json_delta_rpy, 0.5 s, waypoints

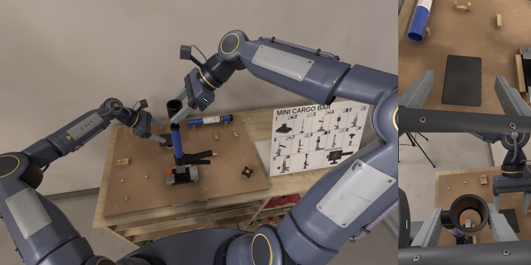R 431 -10 378, 0 70 -71, 100 -1 0, 57. L 576 60 132, -1 -71 -71, -100 1 0, 83. Base. Camera 50 -13 724, 64 -11 -76, -17 -99 0

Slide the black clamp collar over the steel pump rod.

{"right": {"position": {"x": -31.5, "y": 6.9, "z": -8.8}, "rotation": {"roll": 0.4, "pitch": -0.5, "yaw": 0.0}, "grip": 0.43}, "left": {"position": {"x": 0.0, "y": 0.0, "z": 0.1}}, "base": {"forward": 0.2, "left": 0.1, "turn_left": 0.0}}
